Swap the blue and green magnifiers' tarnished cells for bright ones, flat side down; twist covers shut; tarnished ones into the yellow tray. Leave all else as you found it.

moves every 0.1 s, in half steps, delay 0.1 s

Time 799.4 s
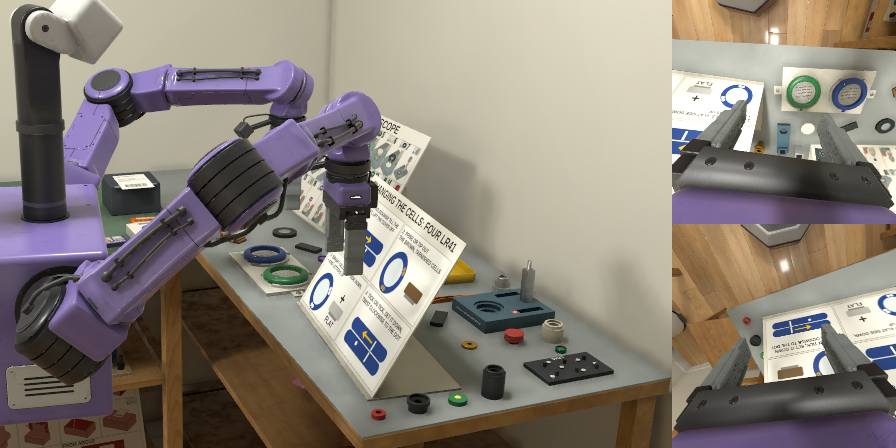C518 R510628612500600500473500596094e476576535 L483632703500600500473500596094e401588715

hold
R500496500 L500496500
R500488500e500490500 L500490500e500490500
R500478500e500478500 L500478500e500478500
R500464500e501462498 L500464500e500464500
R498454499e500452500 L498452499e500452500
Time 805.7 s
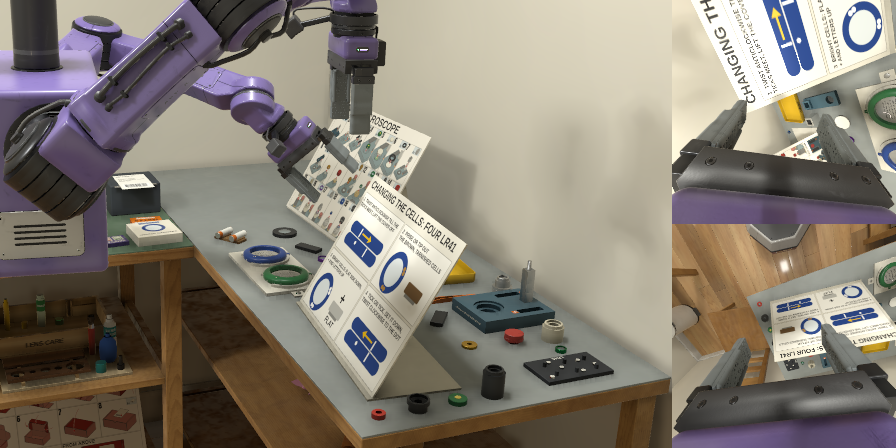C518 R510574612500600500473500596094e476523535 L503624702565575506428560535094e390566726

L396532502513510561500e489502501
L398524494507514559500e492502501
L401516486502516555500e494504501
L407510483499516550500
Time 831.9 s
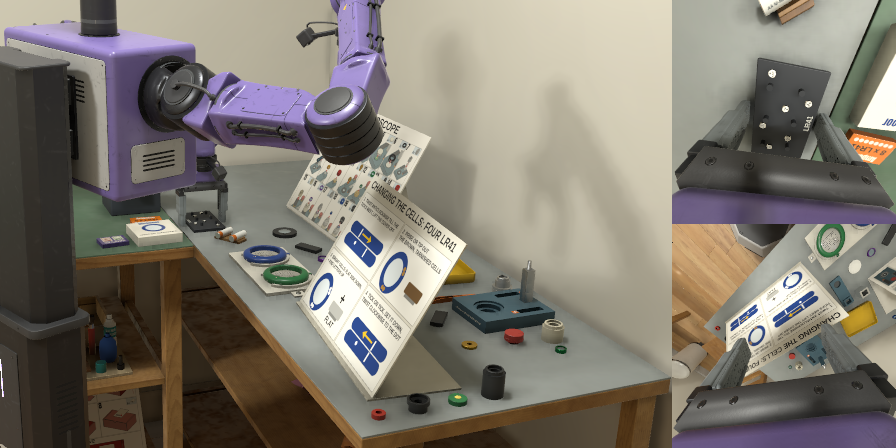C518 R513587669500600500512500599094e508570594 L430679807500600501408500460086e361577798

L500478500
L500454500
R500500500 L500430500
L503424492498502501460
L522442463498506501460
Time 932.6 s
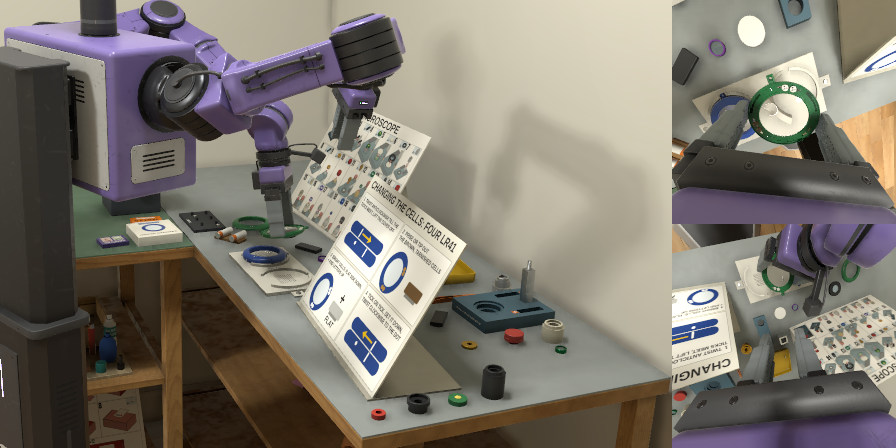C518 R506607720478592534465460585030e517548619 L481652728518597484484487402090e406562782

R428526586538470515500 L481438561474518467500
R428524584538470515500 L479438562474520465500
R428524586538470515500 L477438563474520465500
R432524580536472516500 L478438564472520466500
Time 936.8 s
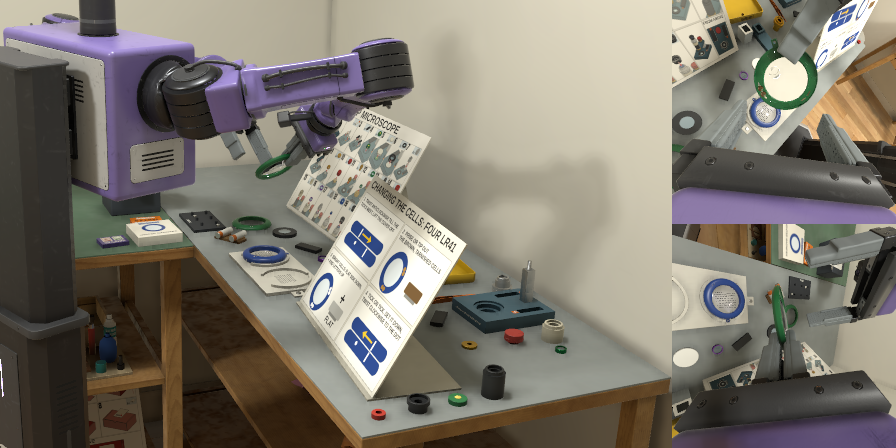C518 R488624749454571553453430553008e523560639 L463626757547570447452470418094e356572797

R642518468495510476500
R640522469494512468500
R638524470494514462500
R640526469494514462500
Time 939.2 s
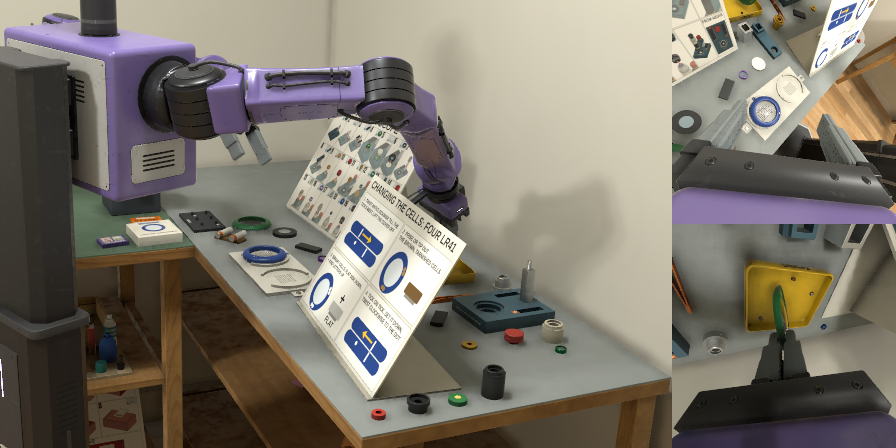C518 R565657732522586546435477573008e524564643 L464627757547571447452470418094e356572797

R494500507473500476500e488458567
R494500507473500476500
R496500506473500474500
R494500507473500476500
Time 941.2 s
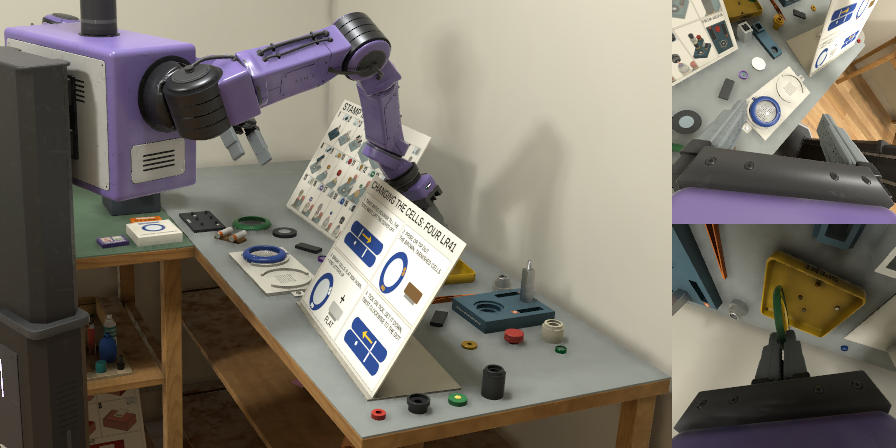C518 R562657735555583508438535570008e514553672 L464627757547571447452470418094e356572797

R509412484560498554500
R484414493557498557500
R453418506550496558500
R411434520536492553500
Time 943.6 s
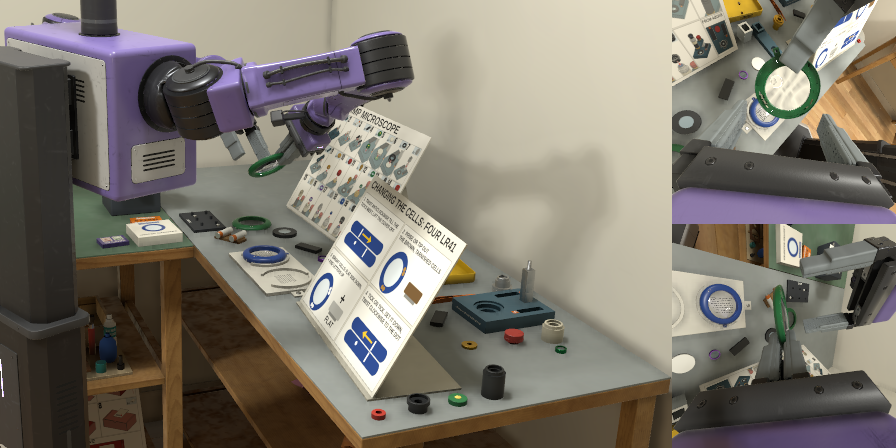C518 R479624751453571553454429553008e522556645 L464627757546571447452470418094e357572798

L519528478
L520528479
L515520483
L510506492
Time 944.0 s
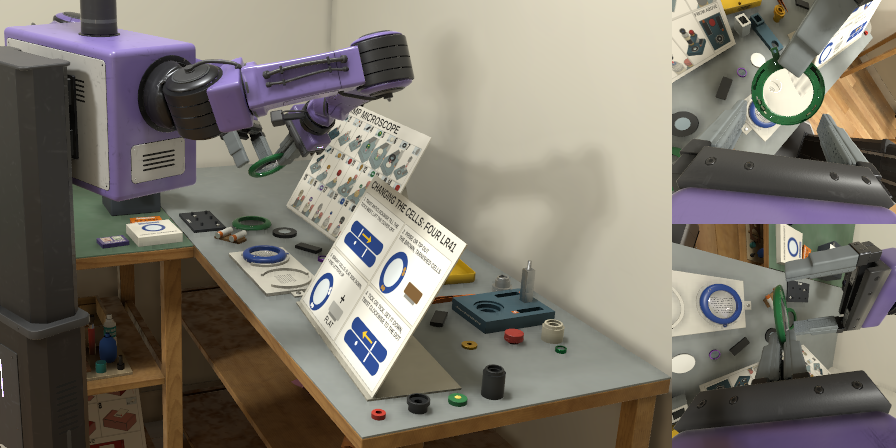C518 R479624751453571553454429553008e522556645 L467631754542574448452470418094e364572798

L511492496
L517486493
L522482491
L522482491
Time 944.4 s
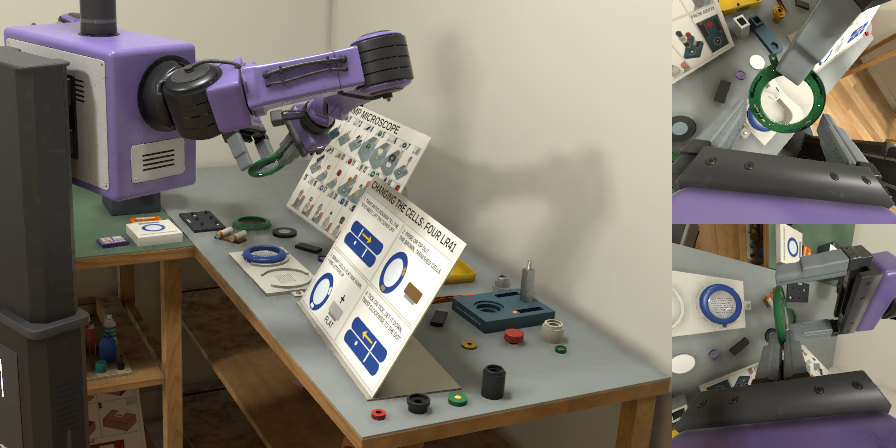C518 R479624751453571553453429553008e522556645 L469630753542574448452471418094e366572798

L517486493
L512490498
hold
hold
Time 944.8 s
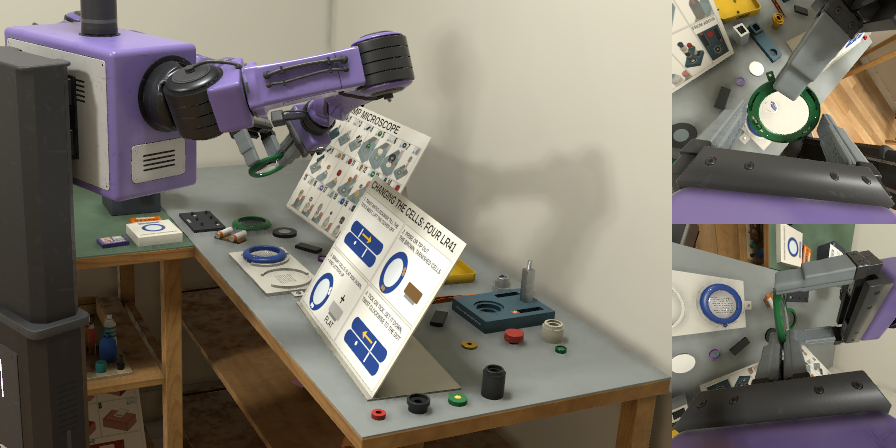C518 R479624751453571553453429553008e522556645 L472628752542574448452471418094e369571798

hold
L500500500500500500486
hold
hold
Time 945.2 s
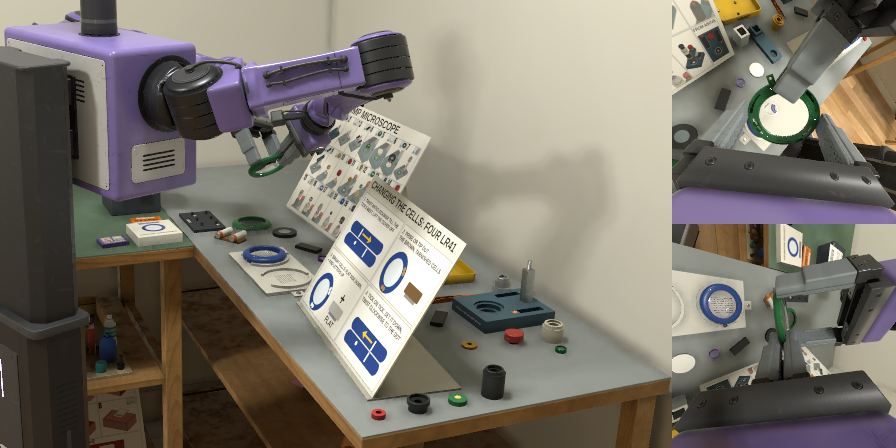C518 R479624751453571553453429553008e522556645 L473628752542574448452471418090e369571798

hold
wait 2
R500500500500500500520
hold
hold
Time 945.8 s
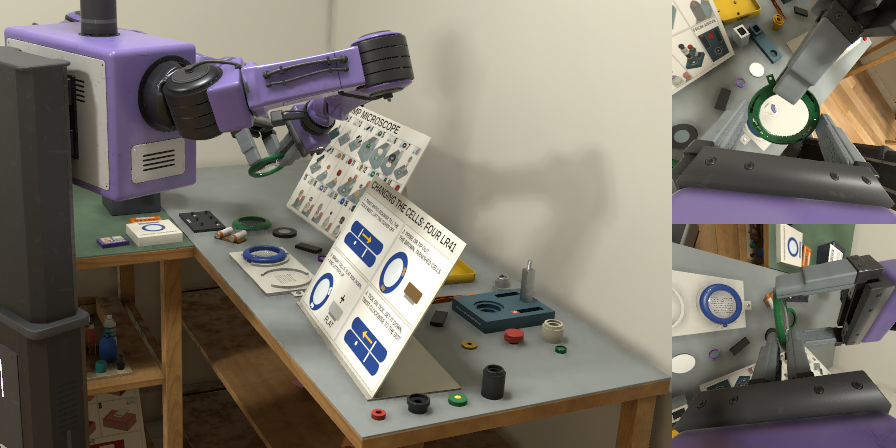C518 R479624751453571553453429553028e522556645 L473628752542574448452471418090e369571798

hold
hold
hold
R513480484
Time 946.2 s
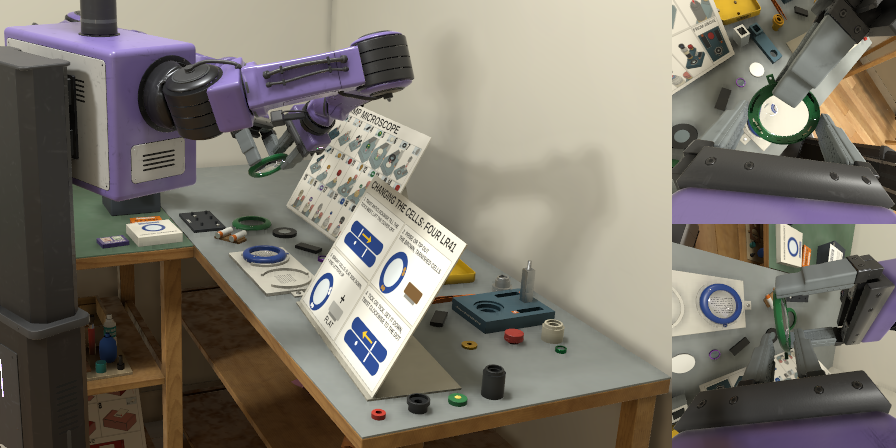C518 R479624751453571553453429553028e522556645 L472628752542574448452471418090e369571798

R526460468
R540442454499502498500
R547442445495504498500
R554450436485512495500
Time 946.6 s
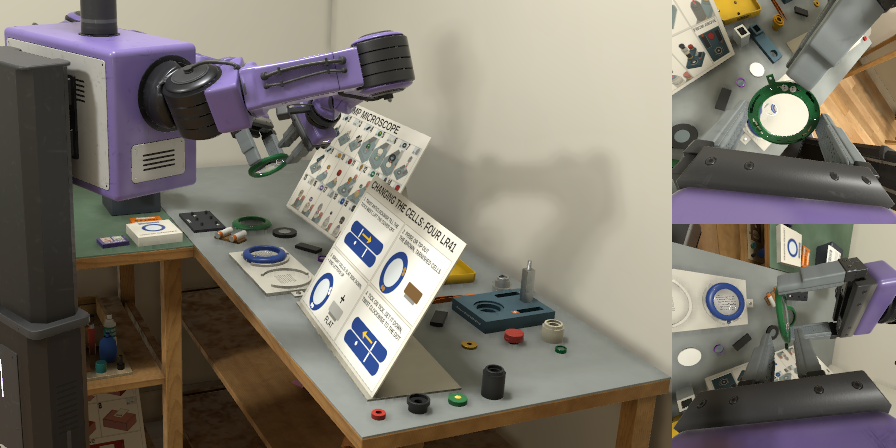C518 R484618746454571553454430554028e522555635 L473628752542574448452470418090e369571798

R562460427475520490500 L500504496501500502500
R566468421469526486500 L508522477509494512500
R569472417464528486500e476464443 L515546456519486521500
R571476417464528486500e475468452 L521562438526480528500
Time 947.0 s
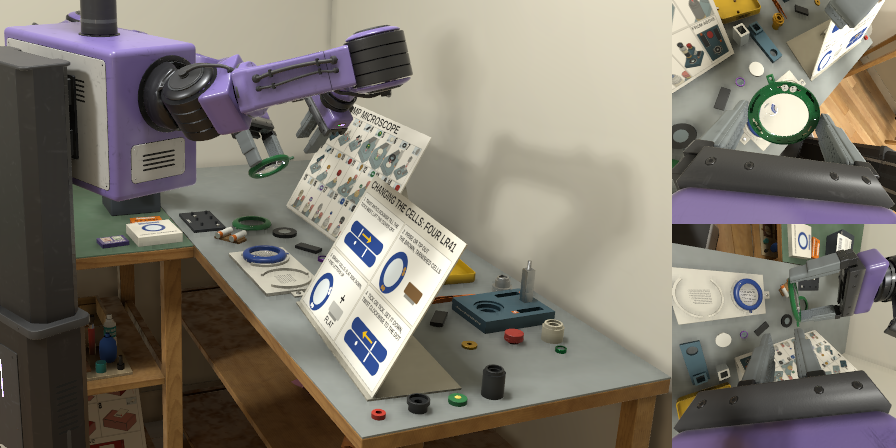C518 R493611735462579549456438565028e520551626 L473629751541576449453470417090e370570797

R572476416463530487500 L525568432528478532500
R571476417464530486500 L523568433528478532500
R569474417464530484500 L521566434528478532500
R566474416462528485500 L520566434529478531500e625472430
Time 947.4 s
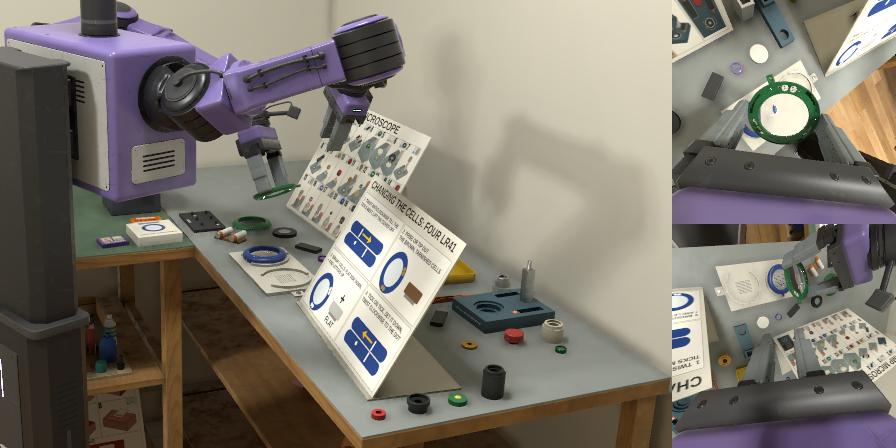C518 R506607719478591535466459585028e515546615 L477642738529590468470477407090e393563790

R568472416462530485500 L521564432529478531500e624482417
R569472413462530485500 L521566432528478532500e621492403
R569472413464530484500e488492481 L521566432527480530500e609510395
R567472414464530484500e494504485 L519572439524482527500
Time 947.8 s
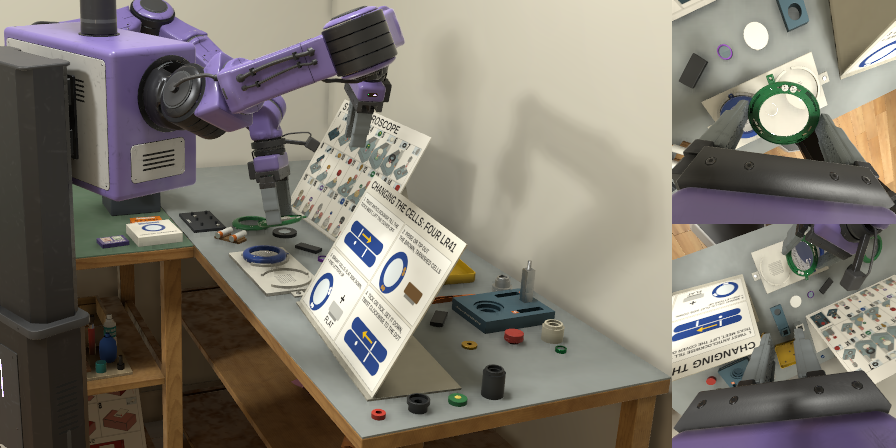C518 R518602705491598518480480596028e512543611 L481653727514598487486489402090e415562775

R563472420464528486500e500510489 L515576449521484522500
R545480444475520490500 L510580466515488516500
L505578481508494510500
R505496492 L502554493
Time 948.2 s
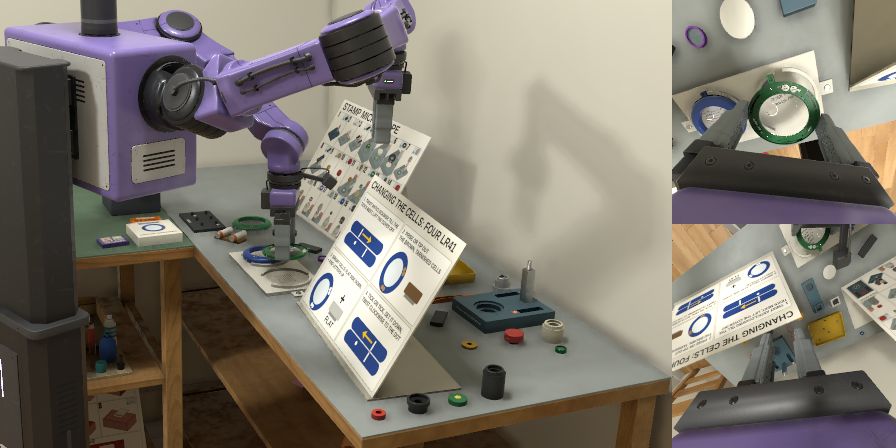C518 R527598693499600503492497600028e512545609 L483665719502600499495499400090e425567763

L499528498
R500498500497500499500
hold
hold
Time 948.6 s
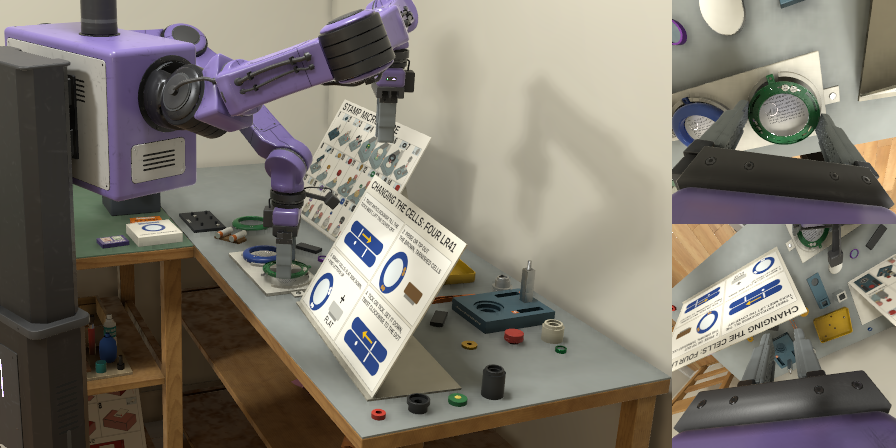C518 R528598692500600500494500600028e511544610 L484672718500600500496500400090e427572760

R500500500 L500506500500504500500
L500510500500506500500
L500512500
L500508500
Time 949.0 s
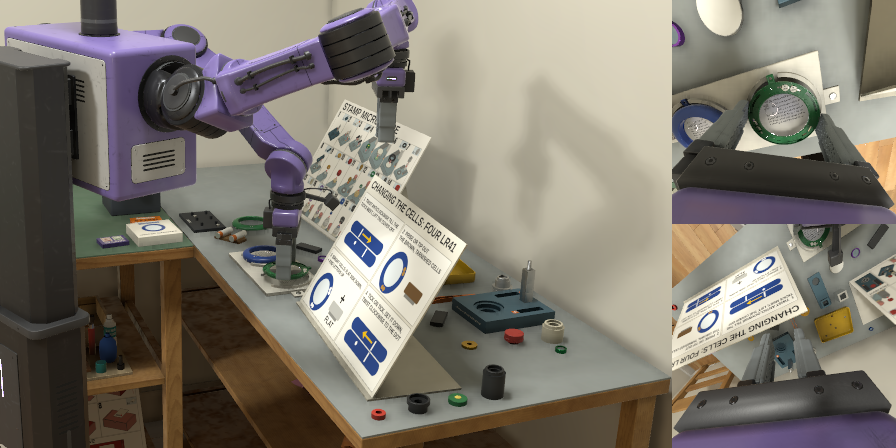C518 R528598692500600500494500600028e511544610 L484673718500600500494500400090e427573760

hold
L500502500
L500504500
L498508501
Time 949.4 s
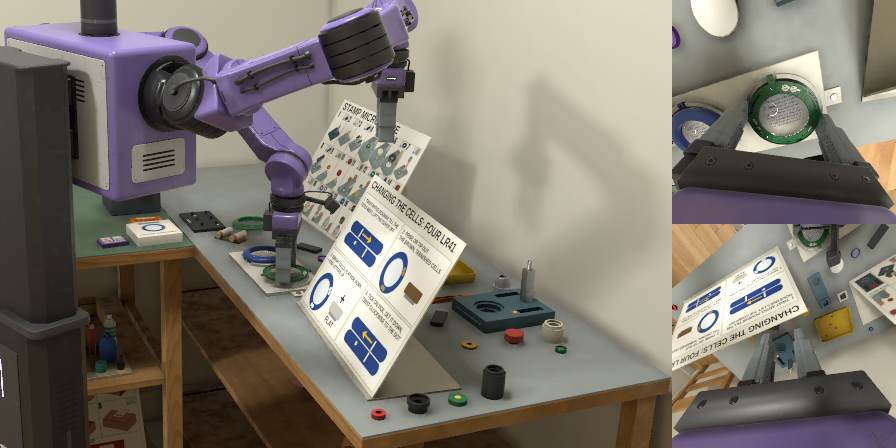C518 R528598692500600500494500600028e511544610 L484674718500600500493500400090e427574760

L498510501
L500510500
L500508500
L500504500
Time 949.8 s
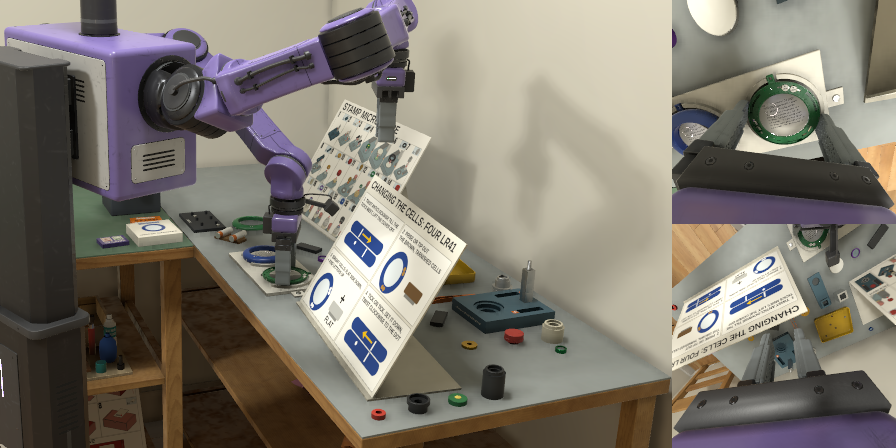C518 R528598692500600500494500600028e511544610 L484676718500600500493500400090e427575759

hold
hold
L500502500500500500510
hold
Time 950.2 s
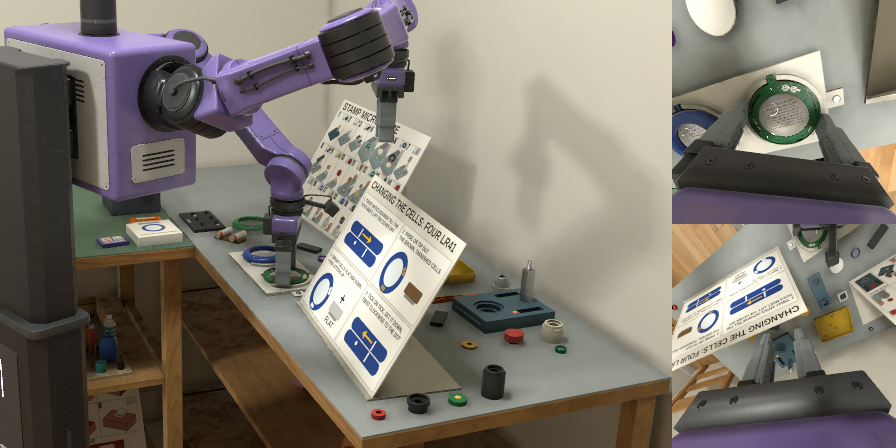C518 R528598692500600500494500600028e511544610 L484676718500600500493500400092e427575759

hold
hold
L500484500
L500466500
L500444500
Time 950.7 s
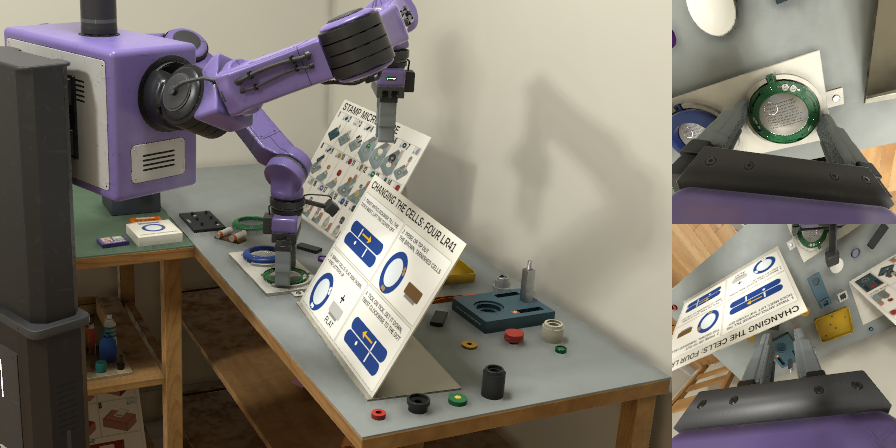C518 R528598692500600500494500600028e511544610 L484674718500600500493500400094e427573760

L496440506498498501460
L478454537498486505460
L457476572497470508460
L442492598495458510460
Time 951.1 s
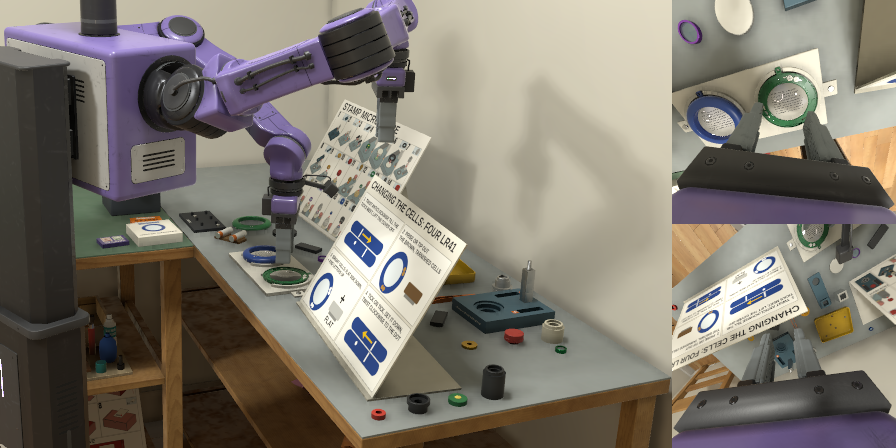C518 R528598692500600500494500600028e511544610 L482666721499600499498499400045e425568763

L436498606494454511467
L435500609494452511500
L437500608495452510500e431484565
L436500606495454510500
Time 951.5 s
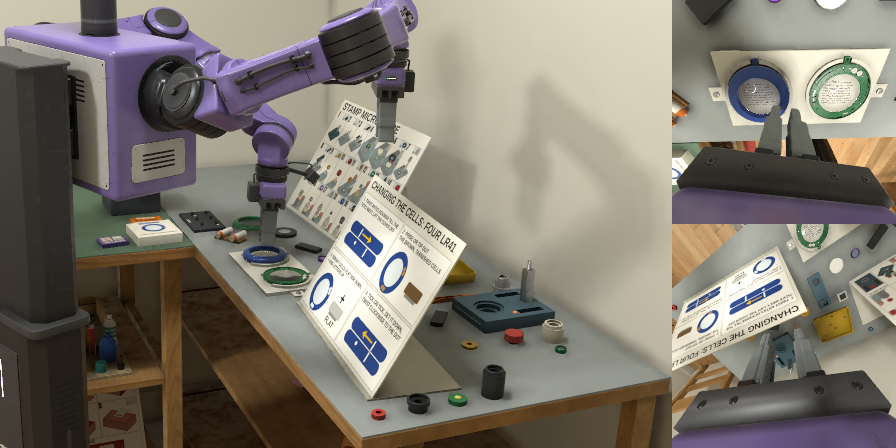C518 R528598692500600500494500600028e511544610 L470665741494600494529496404013e411565779

L438498606495454510500
L438498606495454510500
L437498608495452510500
L437500608495454510500
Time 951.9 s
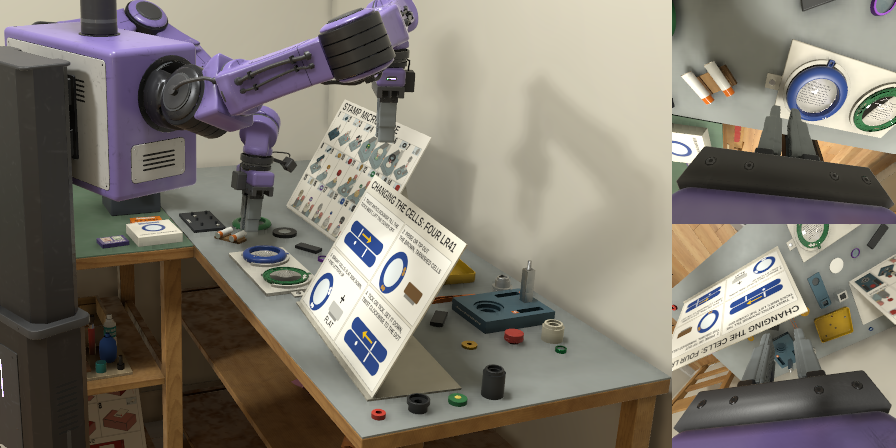C518 R528598692500600500494500600028e511544610 L461665757491599490551496414013e402564786

L436500606495454510500
L438500606494454511500
L438498606495454510500
L439502608495454510500
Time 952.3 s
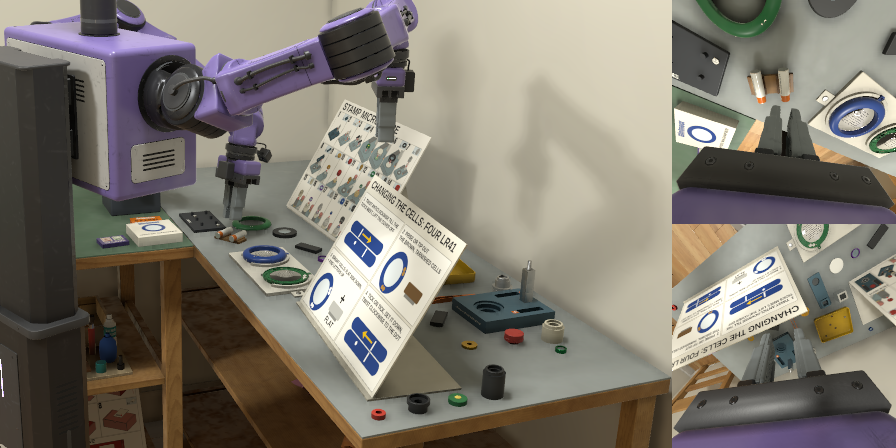C518 R528598692500600500494500600028e511544610 L448665778489598482575497434013e385564794

L443508602495456510500
L453532583495464508500
L469550557498474505500
L482546531
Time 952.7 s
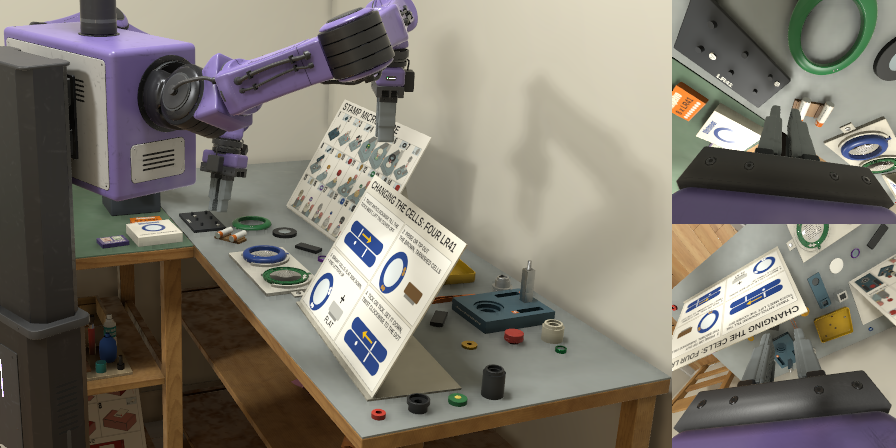C518 R528598692500600500494500600028e511544610 L440668792488597477588499452013e379566796

L494526513
L499508503
hold
hold
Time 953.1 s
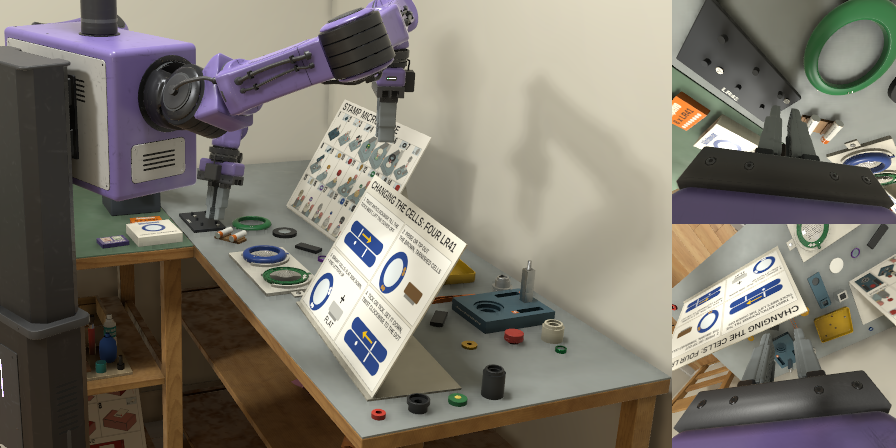C518 R528598692500600500494500600028e511544610 L439672795489597477589500455013e378570796

L500508500
L502516499
L502522499
L502522499
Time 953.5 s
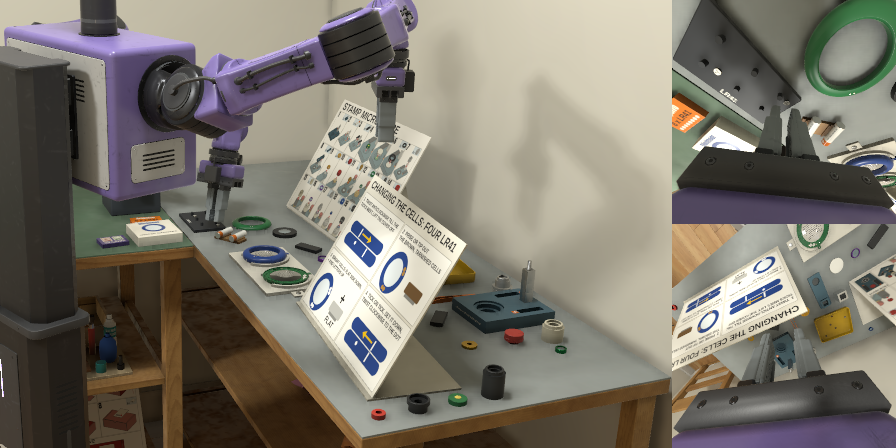C518 R528598692500600500494500600028e511544610 L439675794488597477589500455013e379571796

L501516502
hold
hold
hold
hold
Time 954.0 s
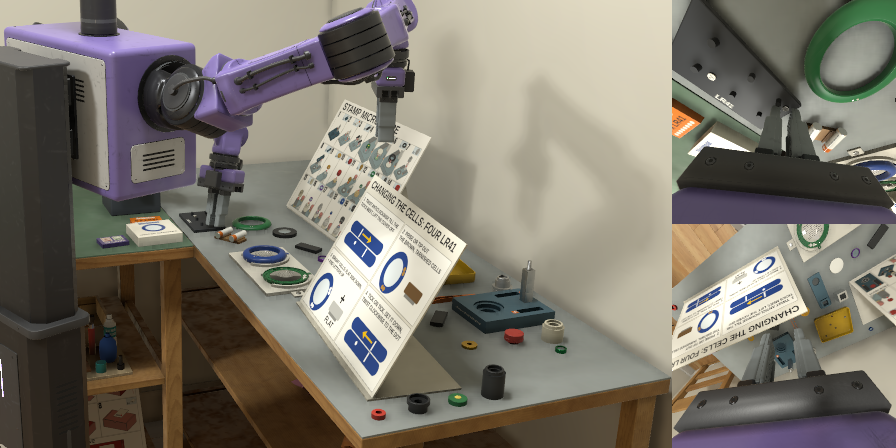C518 R528598692500600500494500600028e511544610 L439676795489597477589500455013e380572796

L500500500500500500497
hold
L500500500498500501497
hold
hold
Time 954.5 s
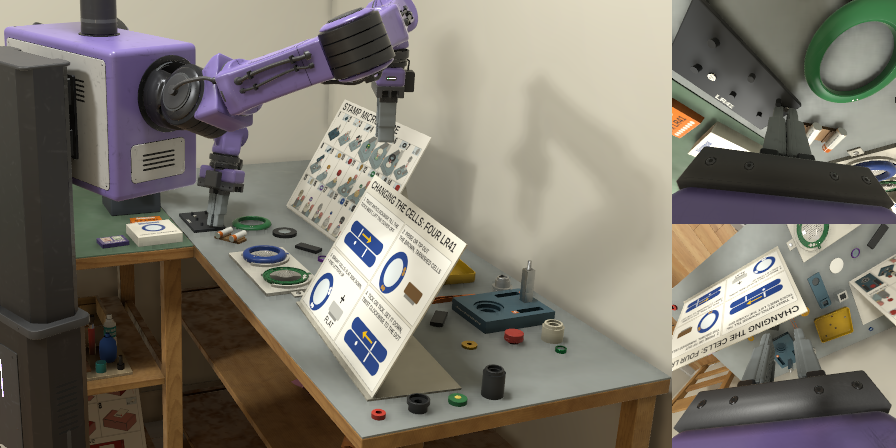C518 R528598692500600500494500600028e511544610 L439676795488597477589500455007e380572796

hold
L502464495500504500500
L508432486502510499500
L514424471502524499500
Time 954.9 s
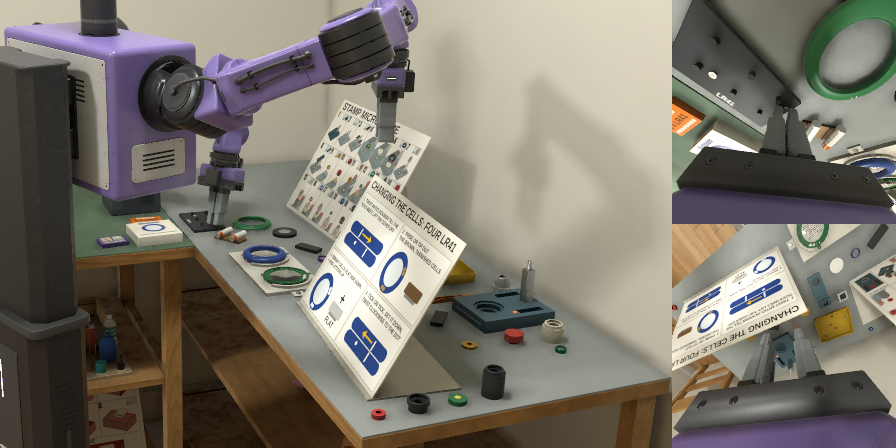C518 R528598692500600500494500600028e511544610 L440672794488597477588500453007e379569796

L519446456500536500500
L524472446499544503500
L529490443498546501500
L529498443500546500500
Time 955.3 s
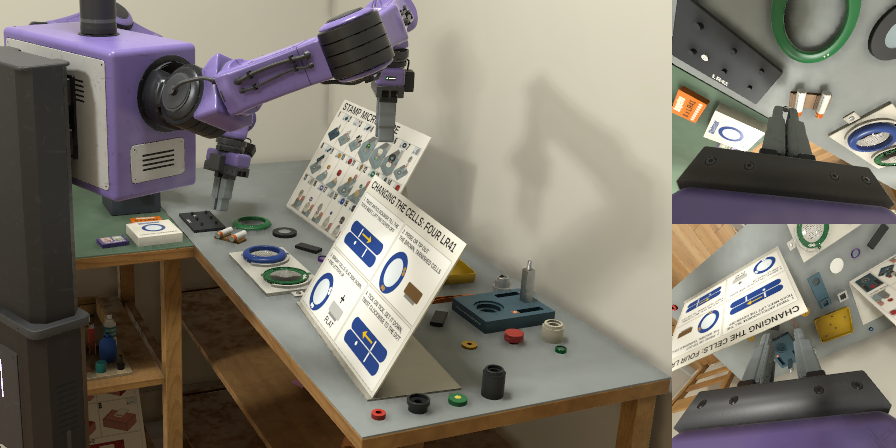C518 R528598692500600500494500600028e511544610 L444665786483597481575500434007e383565794

L528500444500546500500
L528500444500546500500
L528498444500548500500
L528500444500548500500
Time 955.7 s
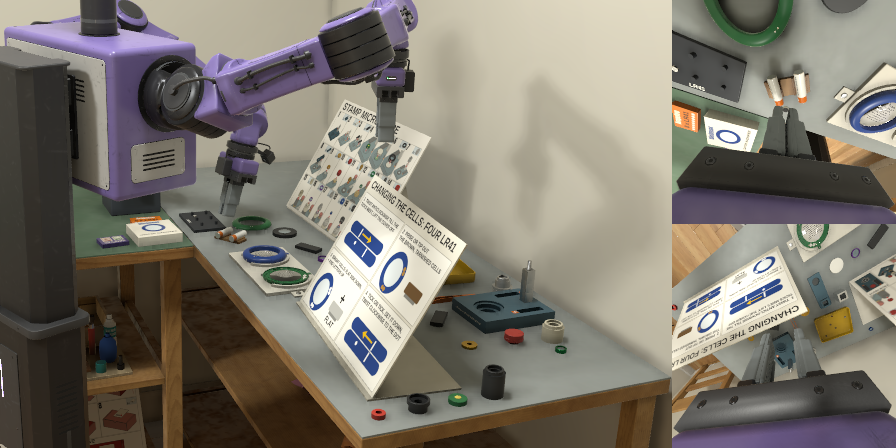C518 R528598692500600500494500600028e511544610 L448665777479597485557500418007e390564792

L528500444500546500500
L529500443500546500500
L529500443500546500500
L530500445500546500500
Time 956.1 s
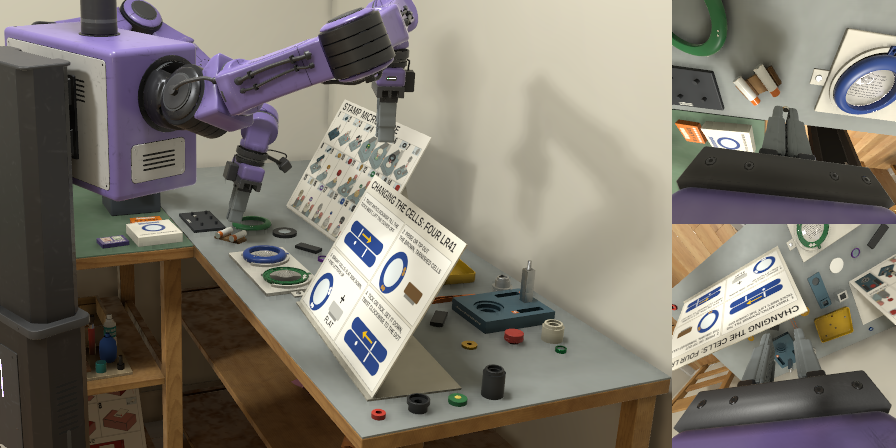C518 R528598692500600500494500600028e511544610 L454665767475597493528500404007e400563787

L530500445500546500500
L530500445500546500500
L529500443499546498500
L530500445499546498500
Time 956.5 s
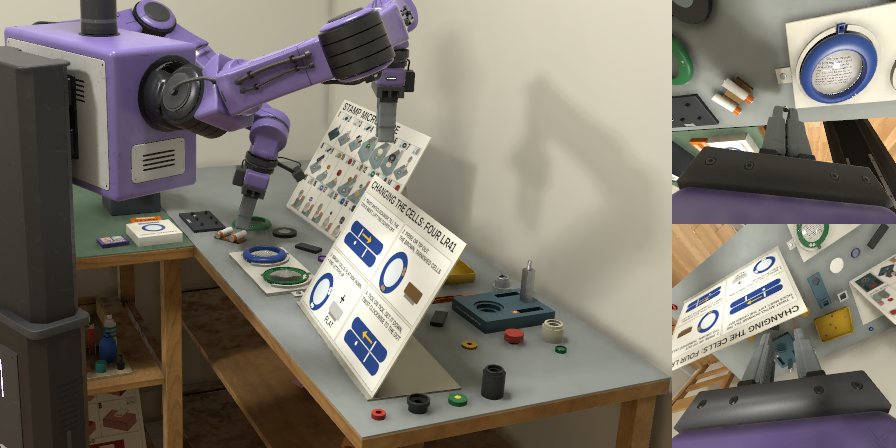C518 R528598692500600500494500600028e511544610 L459665757474597500501500400007e409563781

L530500445499546498500
L530500445500548500500
L530500445500548500500
L529500443500546500500e543498451
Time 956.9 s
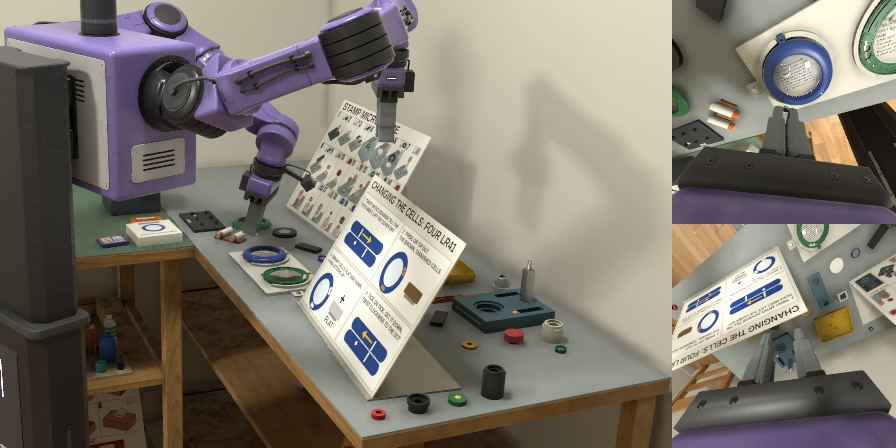C518 R528598692500600500494500600028e511544610 L464665749475597506476500403007e414564776

L530498445500546500500
L532498445500546500500
L532500445500546500500
L532502445500546500500
